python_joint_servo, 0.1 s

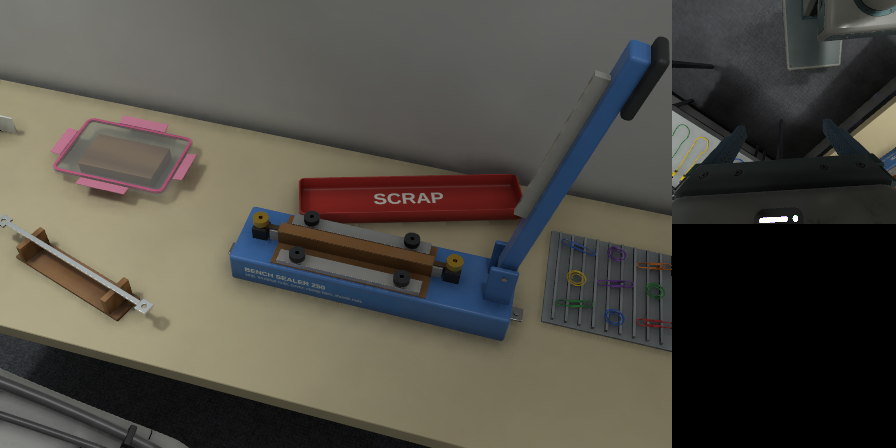R joints -12 -1 -54 115 -1 65 -43, 326 -252 272, 0 0 -100, -1 100 0, 110. Torso joints 497. Base. Camera 293 -420 951, 34 57 -75, 87 -50 2
arm.servo_j([-0.205, -0.022, -0.950, 2.015, -0.018, 1.140, -0.742])
arm.gripper.move(0.110)
torso.move(0.497)
base.move(0.000, 0.000, 0.000)

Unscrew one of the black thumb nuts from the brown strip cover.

arm.servo_j([-0.207, -0.025, -0.948, 2.016, -0.021, 1.139, -0.741])
base.move(0.033, 0.002, 0.118)
